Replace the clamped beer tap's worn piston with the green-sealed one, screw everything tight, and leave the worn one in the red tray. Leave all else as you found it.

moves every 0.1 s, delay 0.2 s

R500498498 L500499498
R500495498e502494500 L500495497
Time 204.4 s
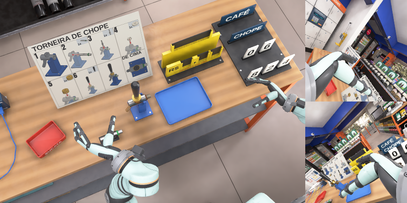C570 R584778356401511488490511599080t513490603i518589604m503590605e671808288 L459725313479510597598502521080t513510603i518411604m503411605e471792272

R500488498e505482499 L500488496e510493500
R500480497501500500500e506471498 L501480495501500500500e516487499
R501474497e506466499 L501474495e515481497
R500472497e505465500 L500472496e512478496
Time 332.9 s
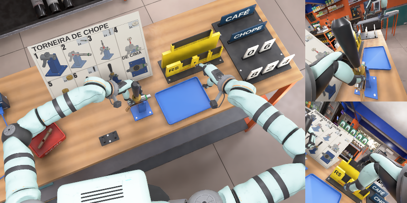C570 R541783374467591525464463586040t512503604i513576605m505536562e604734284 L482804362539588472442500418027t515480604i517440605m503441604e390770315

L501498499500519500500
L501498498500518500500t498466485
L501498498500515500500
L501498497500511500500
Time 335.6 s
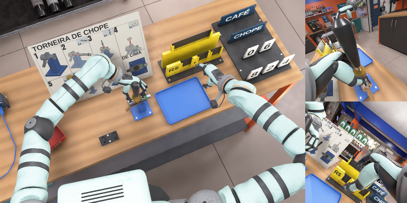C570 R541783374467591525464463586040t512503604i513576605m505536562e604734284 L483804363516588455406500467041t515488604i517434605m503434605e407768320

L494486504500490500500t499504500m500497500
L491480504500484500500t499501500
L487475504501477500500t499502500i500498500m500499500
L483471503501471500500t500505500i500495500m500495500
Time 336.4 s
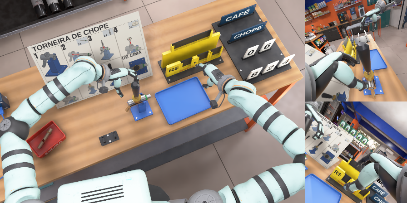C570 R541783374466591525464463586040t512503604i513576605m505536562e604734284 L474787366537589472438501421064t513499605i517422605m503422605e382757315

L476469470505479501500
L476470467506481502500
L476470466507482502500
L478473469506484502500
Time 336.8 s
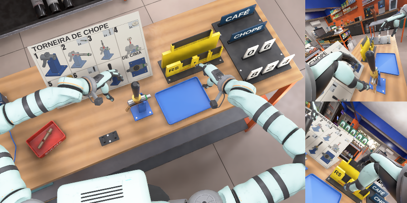C570 R541783374466591525464463586040t512503604i513576605m505536562e604734284 L464774356543590494471508405065t513500604i517422605m503421605e368745307

L482477474504487502500
L487483482503491502500
L491489488502494501500
hold
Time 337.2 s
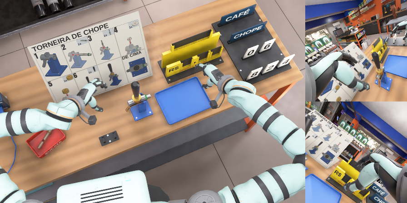C570 R541783374466591525464463586040t512503604i513576605m505536562e604734284 L455763345540591512493517402065t513500604i517422605m503421605e362735301

L499498498500499501500
hold
hold
hold
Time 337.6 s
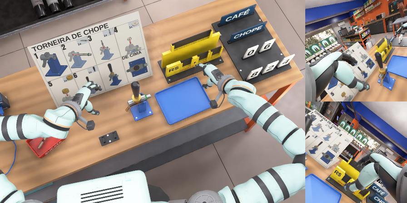C570 R541783374467591525464464586040t512503604i513576605m505536562e603734284 L454761343539591515497518402065t513500604i517422605m503421605e362733300

hold
hold
L500499498
hold
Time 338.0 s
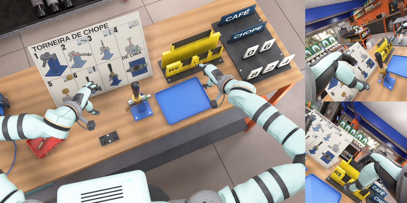C570 R541783374467591525464463586040t512503604i513576605m505536562e604734284 L454761343539591515496518402065t513500604i517422605m503421605e362733301

hold
hold
hold
hold
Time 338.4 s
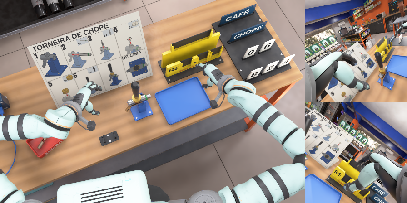C570 R541783374467591525464463586040t512503604i513576605m505536562e604734284 L454762343539591515496518402065t513500604i517422605m503421605e362733301

done
